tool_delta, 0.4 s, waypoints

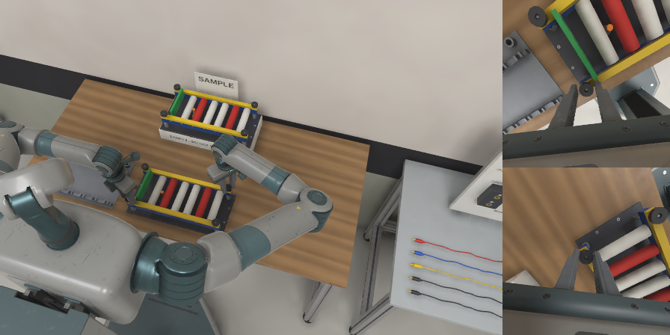R -69 1341 727, 0 100 0, -83 0 -56, 27. L -426 1340 679, 0 100 0, 77 0 -64, 34. Base. Camera 2235, 1 86 52, 100 -1 0

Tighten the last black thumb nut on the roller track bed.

R500499500500500558510 L500500501500499531466 B500500500
